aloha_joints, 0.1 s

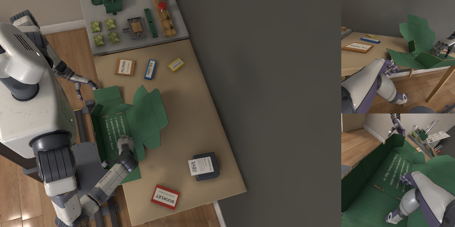R joints -13 25 -29 105 49 -58 -63, 280 -84 795, 1 3 -100, 13 99 3, 96, tips 15 -12 122, 21 106 124, 4 106 125, -13 107 121, -28 104 102. L joints -14 59 -66 74 32 52 54, 189 285 776, 5 -78 -62, -98 9 -19, 72, tips 15 -3 124, 21 -90 125, 4 -91 125, -13 -91 122, -27 -89 109. Torso joints 866. Base. Camera 258 -514 2268, 20 34 -92, 94 -35 8
[-0.237, 1.028, -1.158, 1.289, 0.564, 0.904, 0.934, 0.75, 0.015, -0.003, 0.124, 0.021, -0.090, 0.125, 0.004, -0.091, 0.125, -0.013, -0.091, 0.122, -0.027, -0.089, 0.109, -0.230, 0.439, -0.511, 1.824, 0.852, -1.010, -1.095, 1.00, 0.015, -0.012, 0.122, 0.021, 0.106, 0.124, 0.004, 0.106, 0.125, -0.013, 0.107, 0.121, -0.028, 0.104, 0.102, 0.866, 0.000, 0.000, 0.000]

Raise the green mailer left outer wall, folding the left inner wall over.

[-0.356, 1.084, -1.040, 1.483, 0.673, 0.874, 0.678, 0.75, 0.015, -0.004, 0.124, 0.021, -0.091, 0.125, 0.004, -0.091, 0.125, -0.013, -0.091, 0.122, -0.028, -0.092, 0.108, -0.226, 0.435, -0.516, 1.795, 0.850, -1.007, -1.104, 0.92, 0.016, -0.007, 0.123, 0.021, 0.107, 0.124, 0.005, 0.095, 0.127, -0.013, 0.107, 0.122, -0.028, 0.104, 0.103, 0.865, 0.000, 0.000, 0.000]
